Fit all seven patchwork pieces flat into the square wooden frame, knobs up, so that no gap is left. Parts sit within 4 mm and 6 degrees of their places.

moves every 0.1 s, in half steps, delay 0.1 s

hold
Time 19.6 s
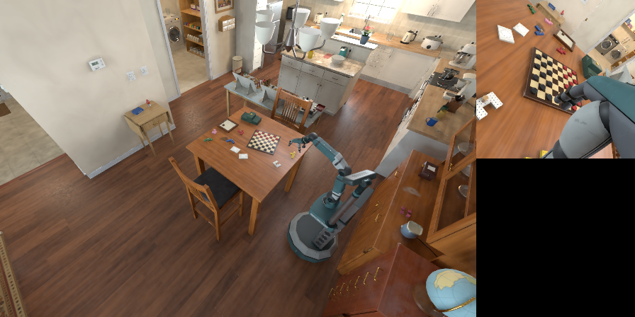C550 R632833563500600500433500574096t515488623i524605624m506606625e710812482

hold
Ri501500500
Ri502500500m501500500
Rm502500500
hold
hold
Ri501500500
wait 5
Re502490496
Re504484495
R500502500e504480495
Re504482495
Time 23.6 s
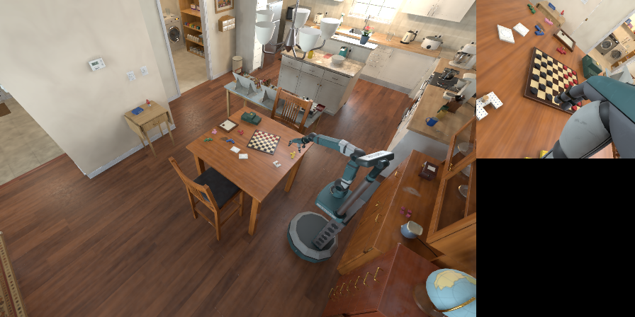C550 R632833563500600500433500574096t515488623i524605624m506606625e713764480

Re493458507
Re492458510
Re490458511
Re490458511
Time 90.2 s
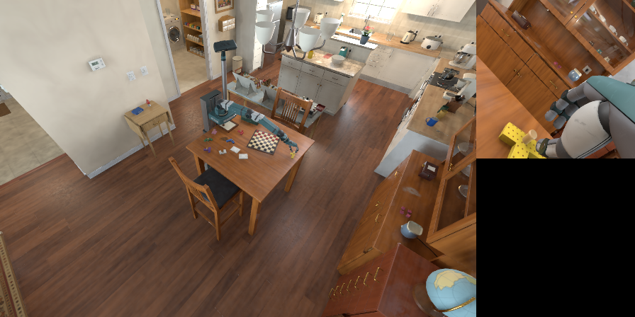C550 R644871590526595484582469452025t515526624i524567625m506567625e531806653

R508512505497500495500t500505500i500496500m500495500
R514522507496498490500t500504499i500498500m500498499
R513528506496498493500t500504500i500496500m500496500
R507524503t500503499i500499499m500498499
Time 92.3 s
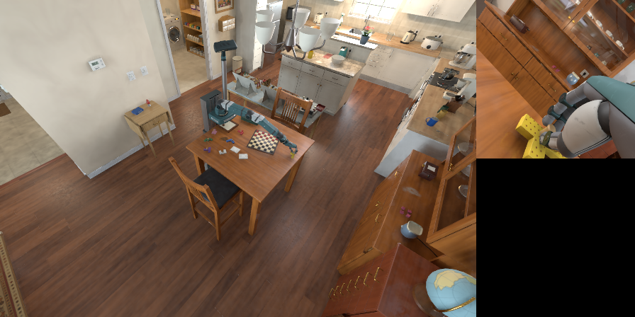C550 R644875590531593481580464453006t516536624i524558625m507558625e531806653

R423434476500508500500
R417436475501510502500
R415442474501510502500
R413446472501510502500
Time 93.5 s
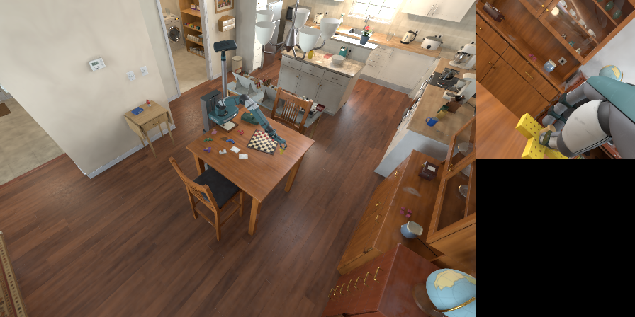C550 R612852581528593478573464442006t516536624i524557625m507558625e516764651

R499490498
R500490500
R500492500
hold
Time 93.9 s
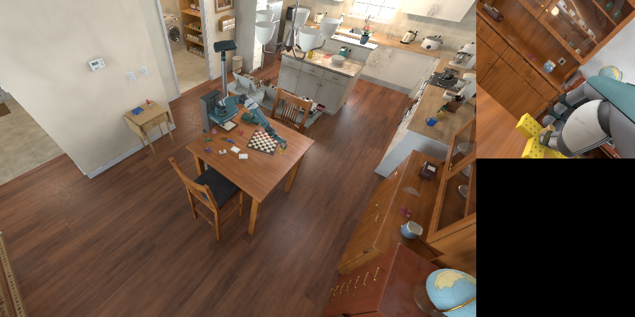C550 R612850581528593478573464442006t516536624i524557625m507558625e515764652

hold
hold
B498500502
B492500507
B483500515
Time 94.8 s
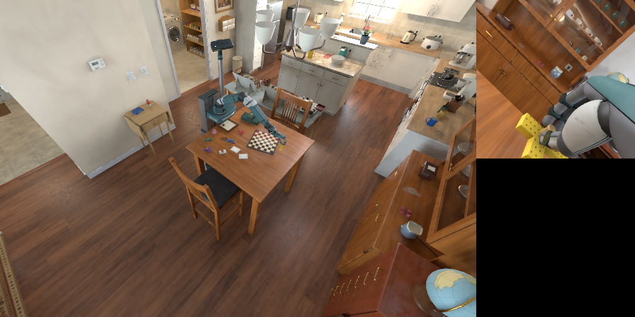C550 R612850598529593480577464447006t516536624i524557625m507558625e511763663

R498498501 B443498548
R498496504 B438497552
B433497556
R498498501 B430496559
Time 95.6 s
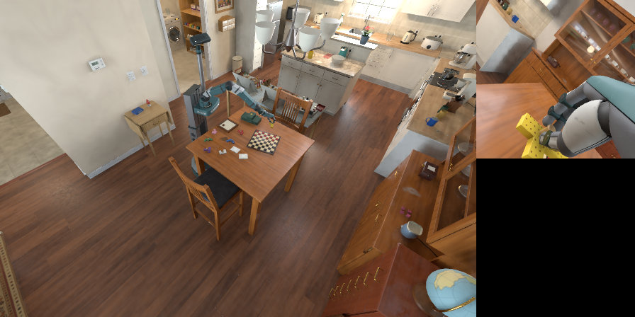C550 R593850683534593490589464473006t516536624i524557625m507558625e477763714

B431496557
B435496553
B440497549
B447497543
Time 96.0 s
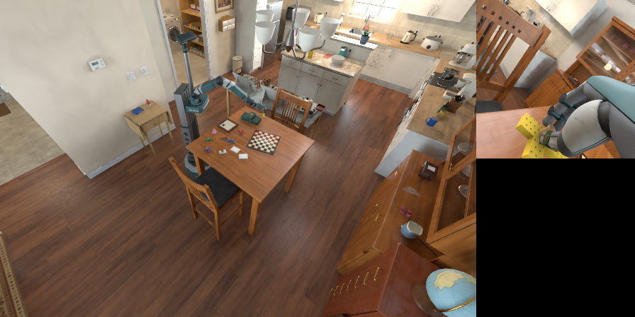C550 R572850726536593496593464489006t516536624i524557625m507558625e453764737

R501502497 B453498538
B461498532
Ri500499500 B469499525
R503502498 B478499518
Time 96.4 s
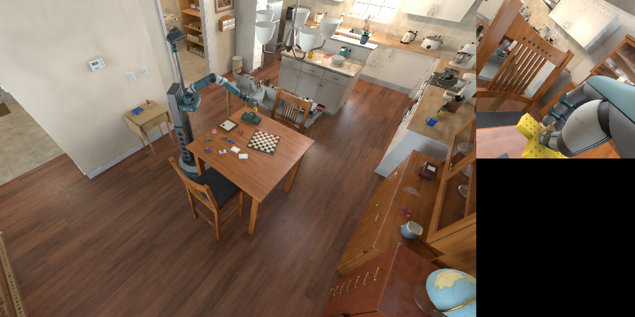C550 R553850753536593500593464500006t516536624i524557625m507558625e434763750

R504502495 B487499509
hold
hold
hold
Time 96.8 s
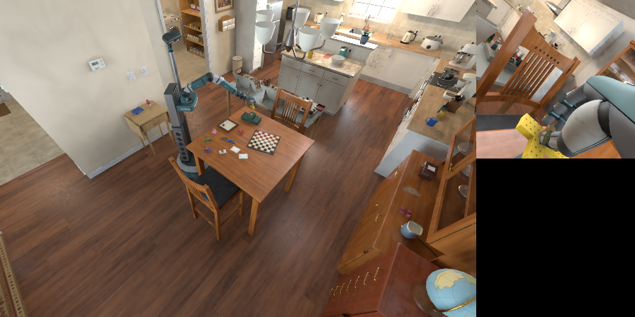C550 R547850759536593501593464502006t516536624i524558625m507558625e427763753

hold
hold
hold
hold
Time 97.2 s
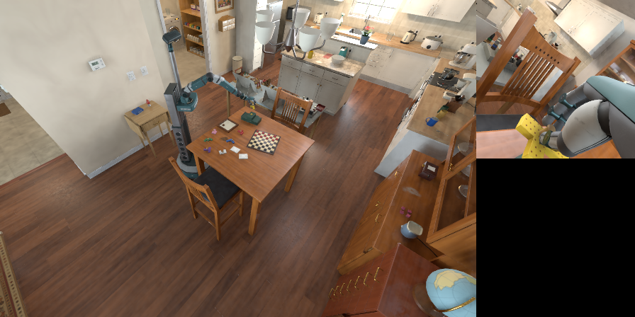C550 R547850760536593501593464502006t516536624i524558625m507558625e427763753

hold
R500500500
hold
R499500498
R487500487500502500500
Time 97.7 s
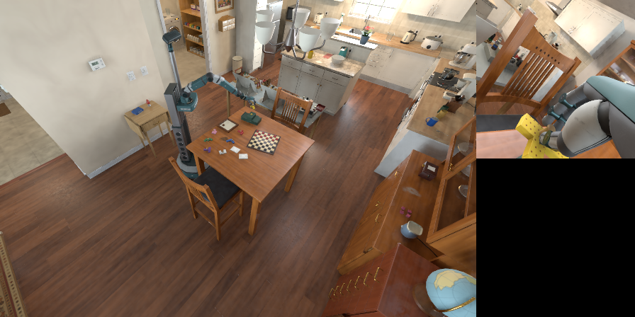C550 R547850760536593501593464503006t516536624i524558625m507558625e427764753

R471500469501504502500
R450502444499508503500
R434504426499512503500
R423508416500514504500
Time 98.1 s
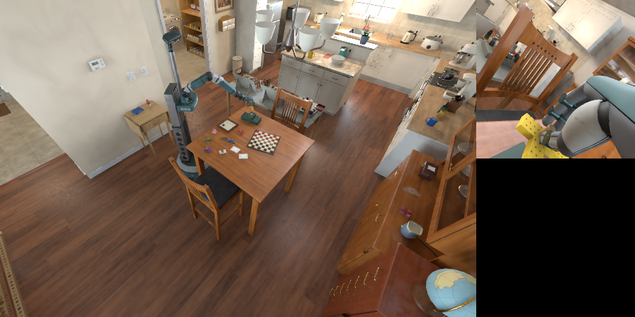C550 R541850754535594500594465500006t516536624i524558625m507558625e425759751

R421510413500514504500
R422510412500514504500
R422512412500516504500
R422514412500516504500
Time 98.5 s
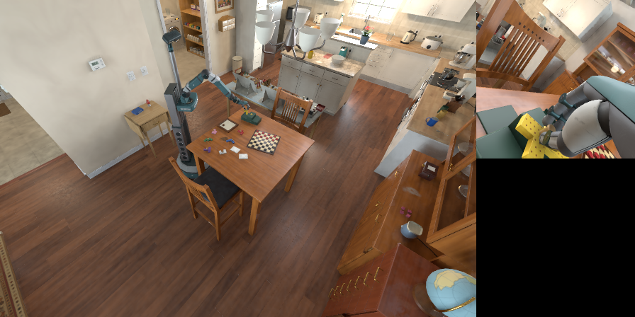C550 R525852737533594497594467490006t516536624i524558625m507558625e417751744

R422518412499516506500
R423520414499516506500
R423520414497516507500
R423522414487508509500
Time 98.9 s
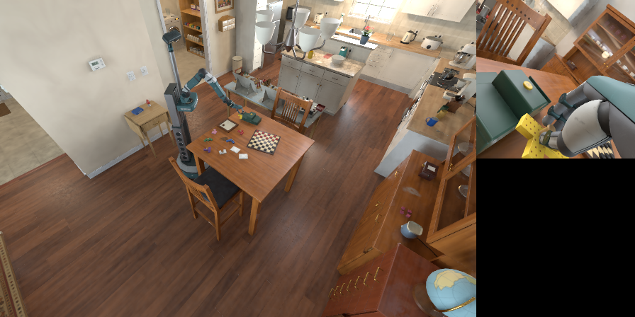C550 R509856720530595493593469479006t516536624i524558625m507558625e412746738

R423522416473496513500
R424524418462486519500
R424522418457480525500
R426522417458476531500
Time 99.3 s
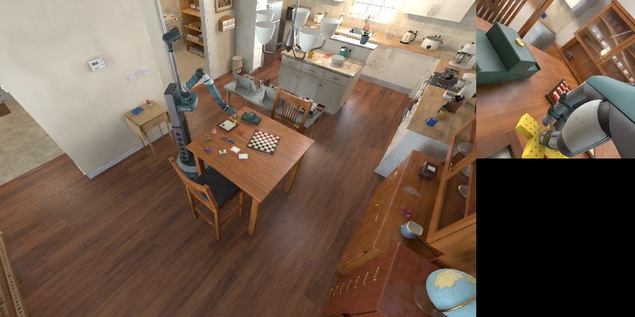C550 R493860702522595477595474485006t516536624i524558625m507558625e407744732

R426524417460474537500
R426524417465474541500
R426522417471472547500
R429524419479472549500
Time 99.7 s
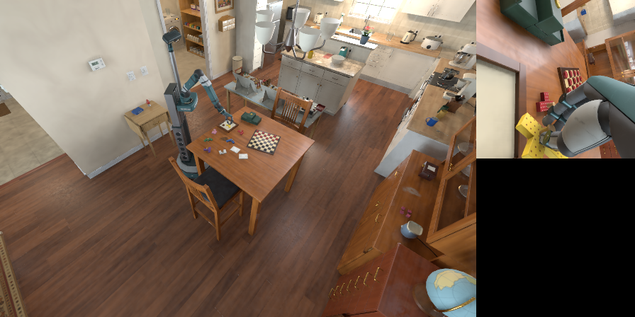C550 R477865685505588453600498507006t516536624i524558625m507558625e403743726

R437528427487474546500
R452536443492480536500
R469538463496486524500
R482534479499494513500
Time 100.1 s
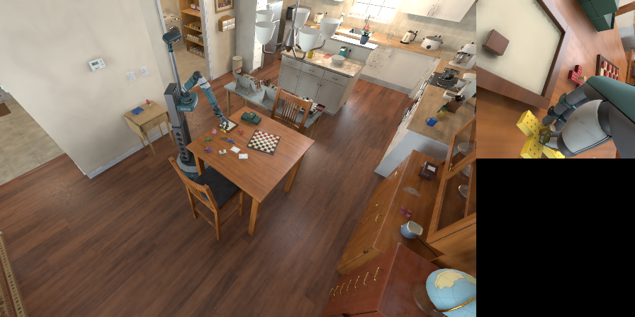C550 R463871671488581443592530524006t516537624i524557625m507558625e402745719

R490524488
R491516489500502500500t500503499
R490512488500504500500
R489510486500504500500
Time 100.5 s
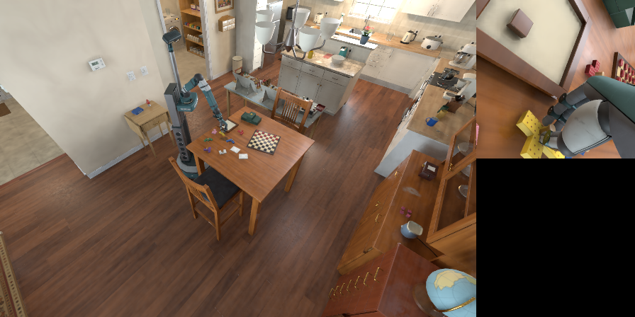C550 R460876667485580443590535526006t516537624i524557625m507558625e404749715

R490512488500504500500
R491512489500504500500
R493510493m500498500
Rt500502500i500499500m500499500
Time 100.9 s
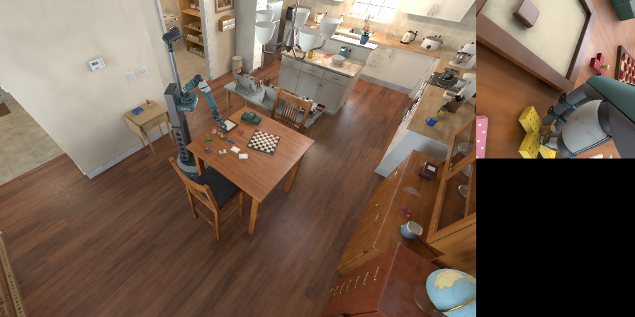C550 R458879665483581443591535523006t516536624i524558625m507558625e405750713

Rt500499500i500501500m500501500
Rt500497500i500503500m500503500
R500500500t501496500i500505500m500506500
Rt500492500i500509500m500508500
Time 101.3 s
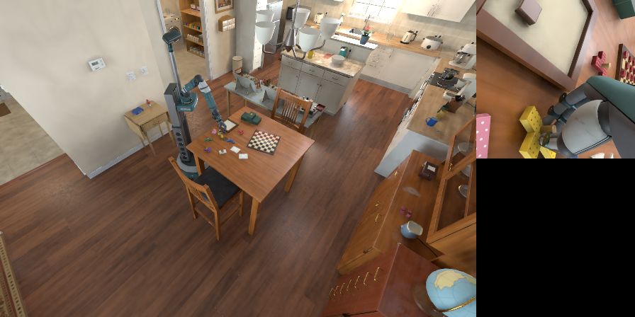C550 R458879664483581443591535523009t515534625i524559625m507558625e405750713

Ri500507500
Ri500504500m500504500
Rt500499500
hold
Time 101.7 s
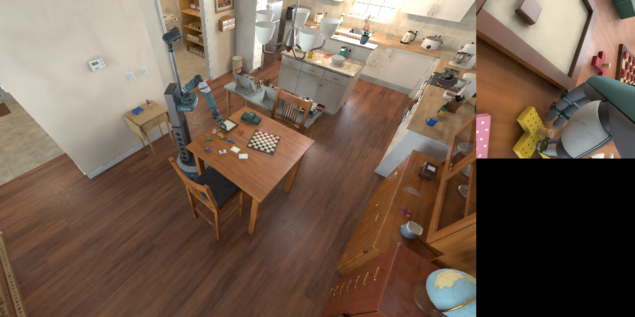C550 R458879665483581443591535523024t515527625i524567625m507566625e405750713

hold
hold
R500498500
R500496500
R500494500
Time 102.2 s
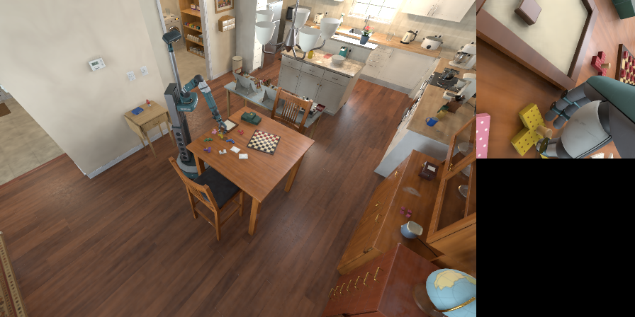C550 R458879664483581443591535523025t515527625i524567625m507567625e405750713

R500492500500502500500
R499488498503504501500
R502482492516524499500
R507478486531550497500
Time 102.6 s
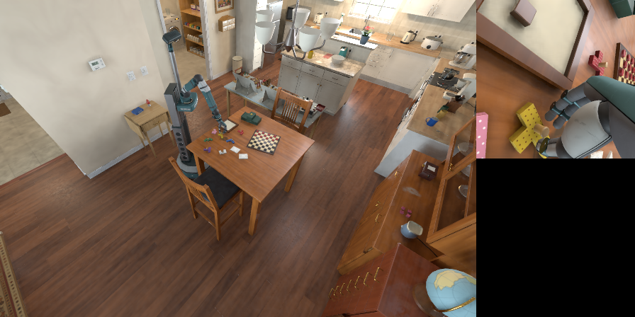C550 R458877664482582445591535521025t515527625i524567625m507567625e404749714

R505484485531570482500
R500492488524580463500
R495494492520584454500
R494496494524582452500
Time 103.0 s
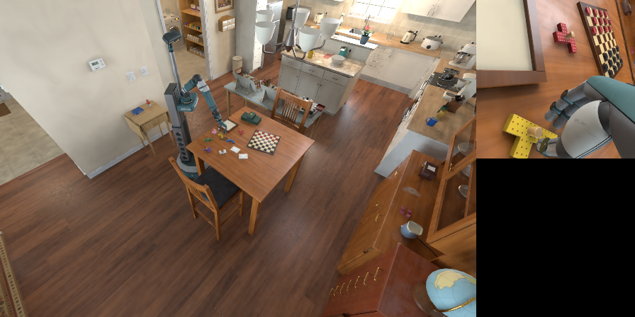C550 R458875663478594475596517478025t515527625i524567625m507567625e402748712

R493498493525574458500
R495500492525562465500
R497500495518540479500
hold
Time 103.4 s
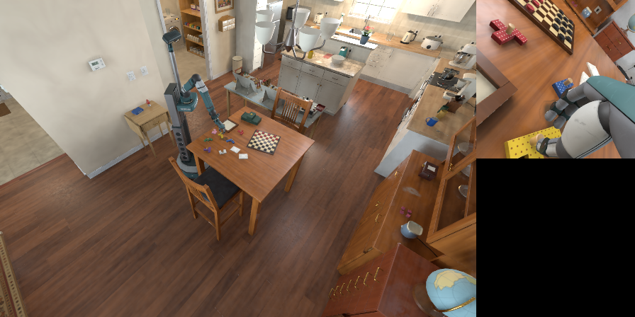C550 R458875662499600498576500435025t515527625i524567625m507567625e399747711

hold
R500500500500500500500
hold
Rt500502500i500497500m500497500
R493506504t500505499i499498500m500498500
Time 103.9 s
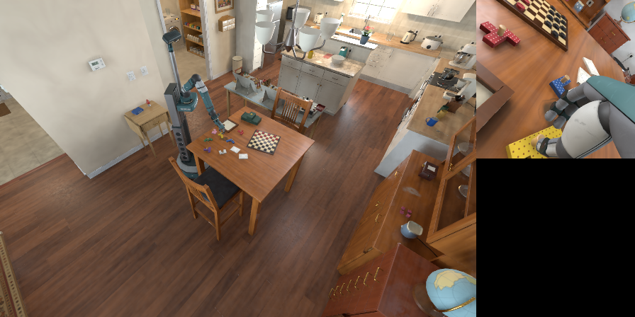C550 R458875662500600500574500433024t515527625i524567625m507567625e399748711

R488512510t500502500i500498500m500498500
R489520509i500499500
R495522503
R498518501
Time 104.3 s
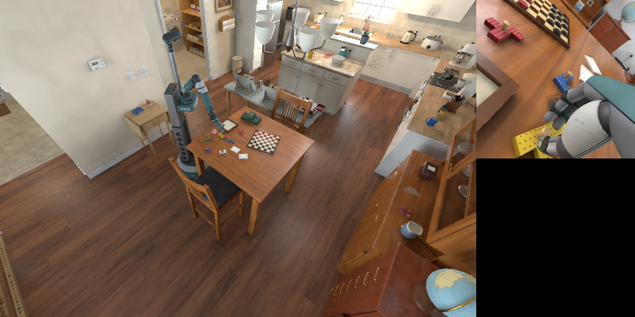C550 R456878664500600500574500433020t515529624i524564625m507564625e400748710

R500508500
hold
Rt500504500i500496500m500496500
Rt500505500i500495500m500495500
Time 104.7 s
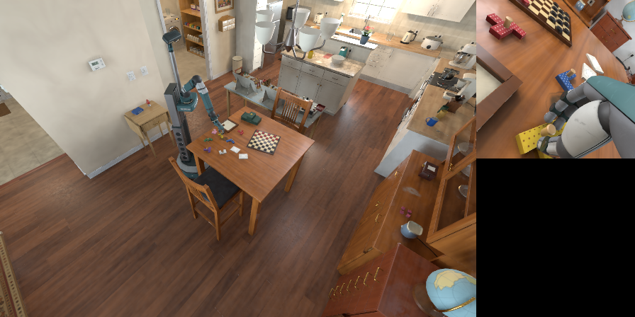C550 R456879664500600500574500433019t515529625i524564625m507564625e401749709

Rt500505500i500495500m500495500
Rt500505500i500494500m500495500
Rt500505500i500494500m500495500
Rt500505500i500494500m500495500
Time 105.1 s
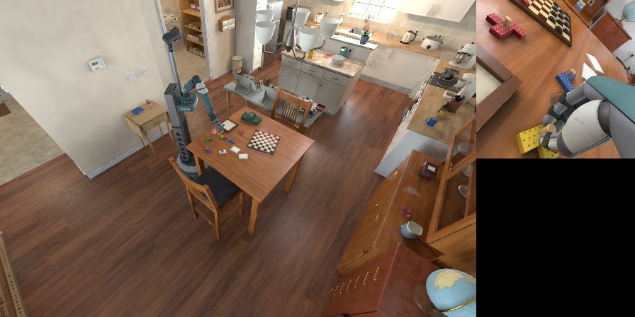C550 R456879664500600500574500433007t515535625i524558626m507558626e401749709

Rt500502499i499498499m500499499
Rt500506497i499498498m500498498
hold
R500496500
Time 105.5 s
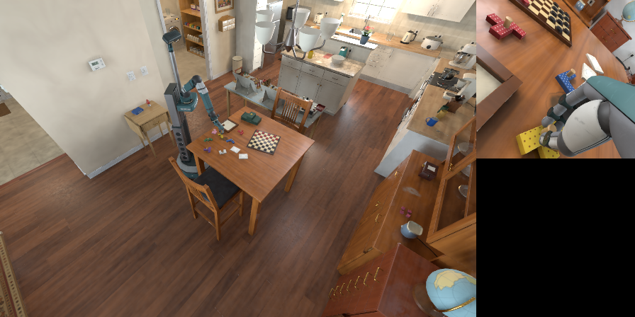C550 R456879664500600500574500433005t515536624i524556625m507556625e401749709

R501488502t501505499
R506476517498494501500
R514464536498488501500
R522460564498482504500
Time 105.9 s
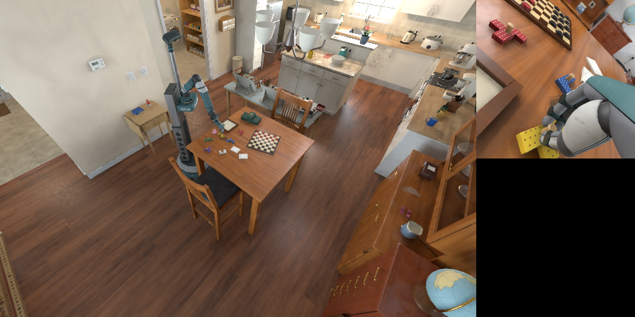C550 R457876666500600499576500435004t515537624i524556625m507557625e400748711

R531462585498474504500
R536468598495470503500
R540476603495468503500
R539482606496468505500
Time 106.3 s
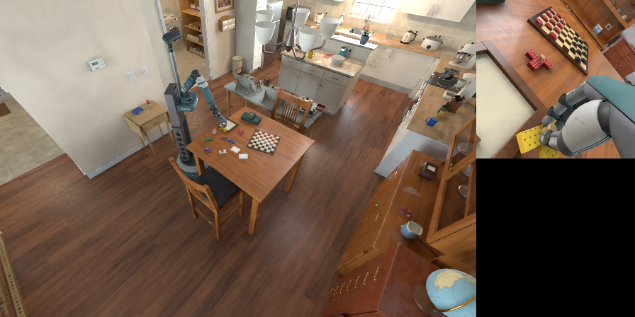C550 R463868683498600496586500450004t515537624i524556625m507557625e398742721

R538488608496468505500
R541492609497466502500
R540496607497466502500
R536504598497470502500
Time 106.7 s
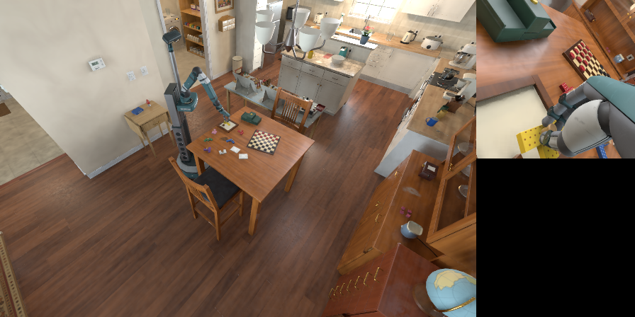C550 R471866704496600492596501472004t515537624i524556625m507557625e400739730

R531510585497474502500
R521512563498482501500
R515510542500488500500
R508506523500494500500
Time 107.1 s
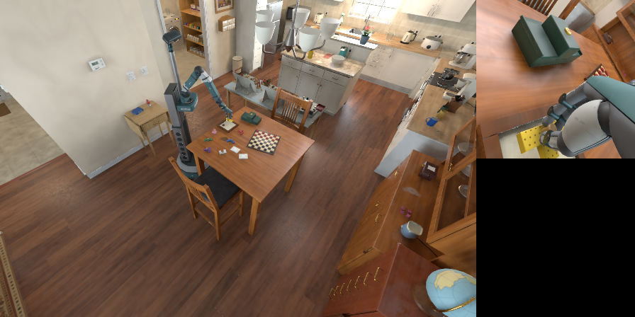C550 R476868718496599489599502488004t515537624i524556625m507557625e403740737

hold
hold
hold
R497508502499498498500
R492516503496496498500
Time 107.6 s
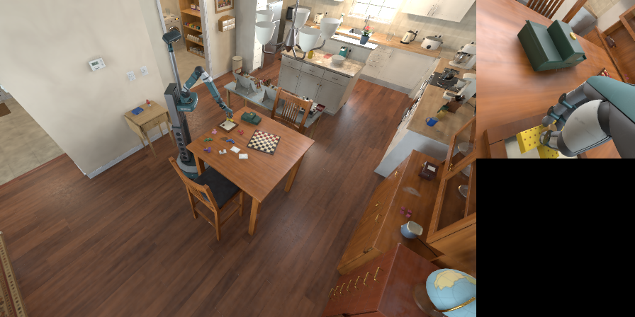C550 R477868720496599489599502490004t515537624i524556625m507557625e405740738

R494522502
R497524499
R500522500
R500518500
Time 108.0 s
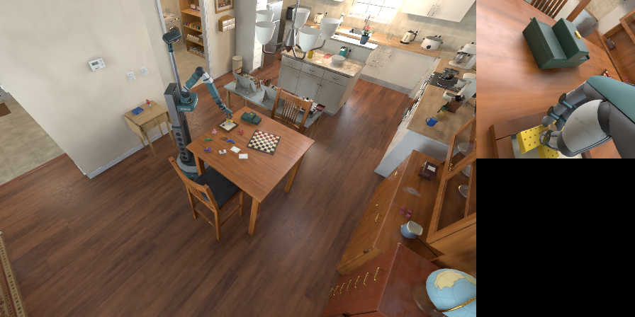C550 R476873721498599487600501491004t515537624i524556625m507557625e407742737

R499516498
R499514498
R499510498
R499508498
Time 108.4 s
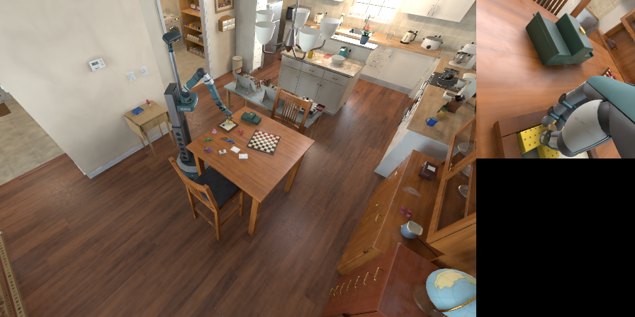C550 R476876721498599487600501491004t515537624i524556625m507557625e409744736

hold
R499500503
hold
hold
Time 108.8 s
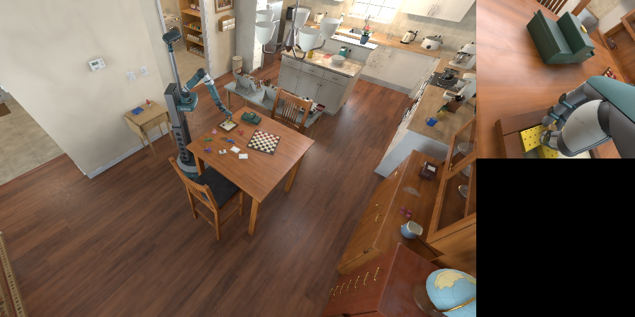C550 R476877721498599487600501491004t515537624i524556625m507557625e410745736

hold
Rt500502500i500499500m500499500
Rt500499500i500499500m500499500
Rt500498500i500502500m500502500
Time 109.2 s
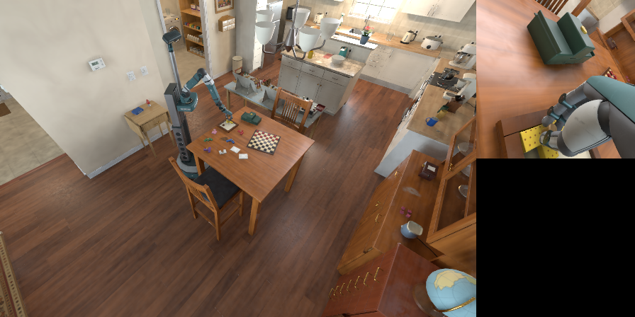C550 R476877721498599487600501491005t515536625i524556625m507557625e410745736

Rt500496500i500504500m500504500
Rt500493500i500508500m500508500
Ri500507500m500508500
Rm500505500
Rm500501500
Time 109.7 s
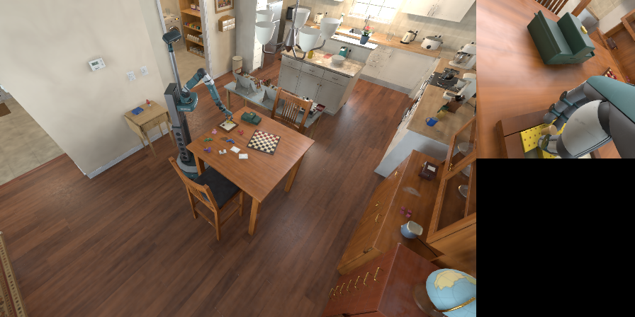C550 R476877721498599487600501491018t515530625i524563625m507564625e410745736

hold
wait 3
R500492500t500498500i500502500m500502500
R499484498
R489470490500504500500
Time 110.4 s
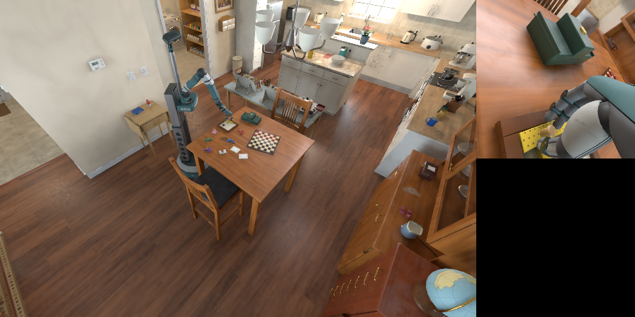C550 R476876721498599487600501491023t515528624i524566625m507566625e410745736

R478460476502510499500
R458460453503518498500
R439468434504526500500
R429480422506532498500
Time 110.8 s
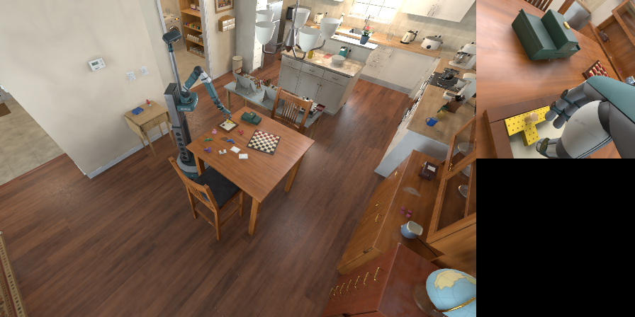C550 R469869714498599489598500482025t515527624i524567625m507567625e403739736

R423490414506536498500
R420500411506538498500
R419506410505540497500
R419512410505540497500
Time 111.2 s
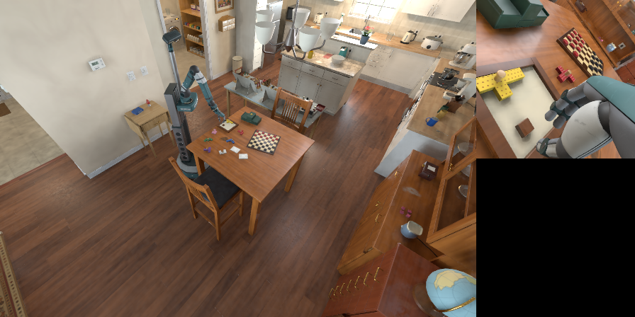C550 R454867698497600495591500458025t515527624i524567625m507567625e394735730

R421518413505538497500
R428526420505536497500
R438532433503530498500
R453528449502520499500
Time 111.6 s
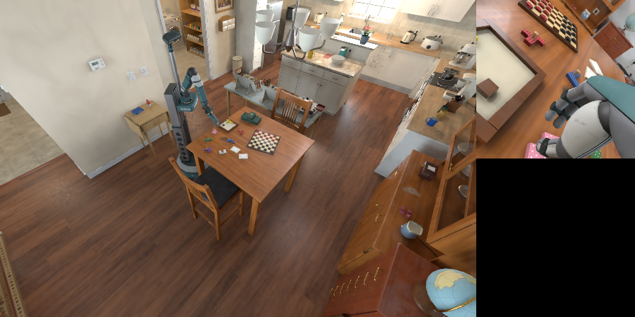C550 R439871683500600499576500435025t515527624i524567625m507567625e390736722

R470520467500514500500
R484510482
R493504493
hold
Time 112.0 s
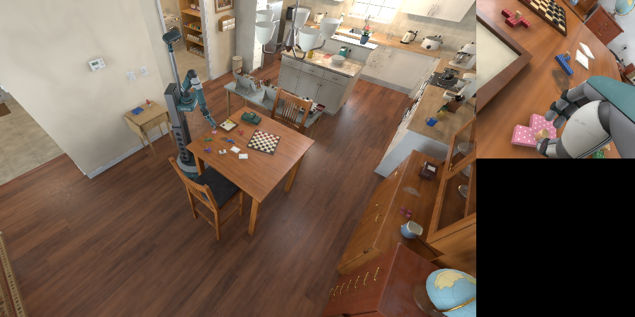C550 R434874677500600500570500429025t515527624i524567625m507567625e390739716

hold
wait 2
R502508499t500503500i499500500m500499500
R502518499t500506499i499498500m499498500
R503524501500500500500t500503500i499500500m500499500
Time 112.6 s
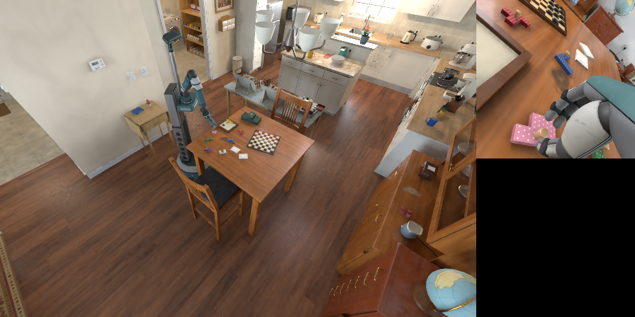C550 R434875677500600500570500429024t515527624i524567625m507567625e390739715

R503522501t500504499i500498500m500498500
Rt500503500i500496500m500495500
R500504500
Ri500496500m500495500
